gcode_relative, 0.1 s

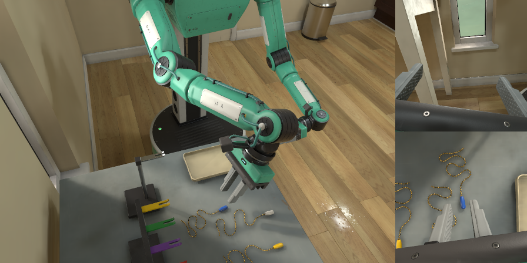R 820 -292 921, 2 -45 -89, -100 -4 0, 26. L 515 100 667, -11 -99 -9, -96 13 -27, 110. Camera 1147 -529 1539, -63 29 -72, 41 91 0

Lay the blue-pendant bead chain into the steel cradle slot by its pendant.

T1 G91 G1 X-0.4 Y0.1 Z-4.5
T2 G91 G1 X0.3 Y-0.1 Z-4.2
